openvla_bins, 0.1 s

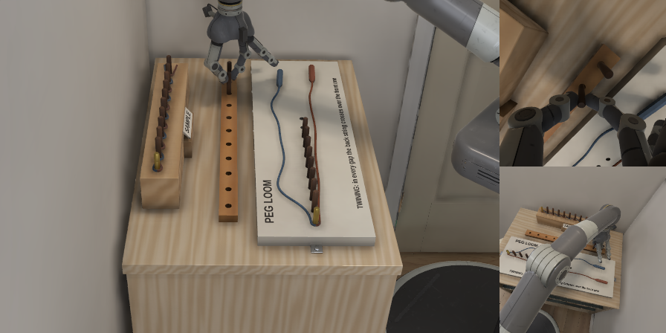R -52 -238 1880, -2 78 62, 81 -35 47, 7, tips 0 -18 176, 30 123 159, 0 12 178, -30 120 161. Base. Camera 1862, 2 -78 -62

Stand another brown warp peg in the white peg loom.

128 125 125 128 128 128 0 128 128 128 128 126 129 128 128 128 128 125 130 128 128 128
